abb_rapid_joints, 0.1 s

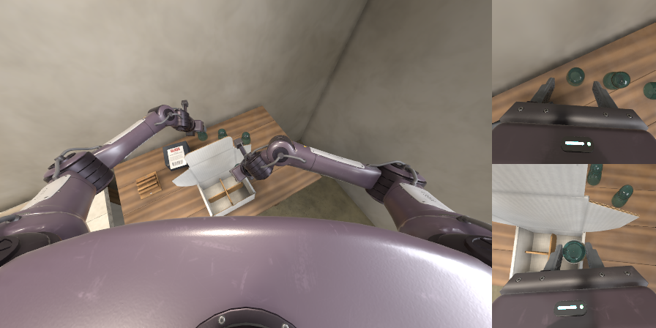R joints 44 31 -74 111 -55 -52 -82, 417 30 170, 39 31 -87, 63 -78 0, 43. L joints 50 35 -63 62 -39 -31 -94, 672 256 102, 50 0 -87, -1 -100 0, 75. Torso joints 858. Base. Head 0 62. Camera 121 1 769, 47 0 -88, 0 -100 0
T_ROB_R: MoveAbsJ [44.0,30.6,-74.3,111.3,-55.1,-52.2,-81.9], vmax, fine, tool0;
T_ROB_R: g_MoveTo 43.1;
T_ROB_L: MoveAbsJ [49.5,35.3,-63.3,61.8,-39.3,-31.1,-93.6], vmax, fine, tool0;
T_ROB_L: g_MoveTo 74.7;
Set_torso [857.7];
Set_base [0.0,0.0,0.0];
Set_head [0.1,62.0];

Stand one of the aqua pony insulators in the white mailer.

T_ROB_R: MoveAbsJ [41.7,24.7,-75.9,108.1,-53.9,-60.2,-76.0], vmax, fine, tool0;
T_ROB_R: g_MoveTo 33.9;
T_ROB_L: MoveAbsJ [49.5,35.3,-63.3,61.9,-39.3,-31.1,-93.6], vmax, fine, tool0;
